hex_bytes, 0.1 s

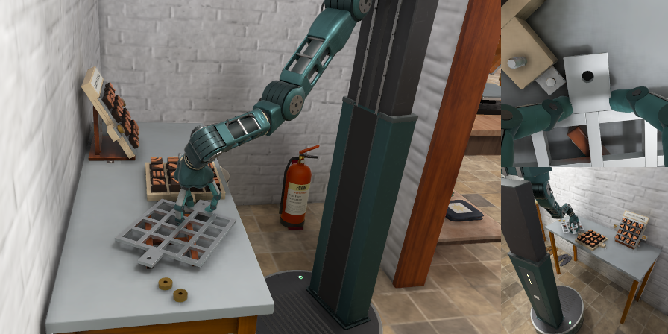R -91 607 1060, 5 99 13, 56 8 -82, 58, tips 0 -20 152, 28 16 152, -51 30 153. Base. Camera 637, 4 41 91, 100 -9 0

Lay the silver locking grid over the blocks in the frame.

800800800800800800B5A8007F680F8007EC807800800800800800800
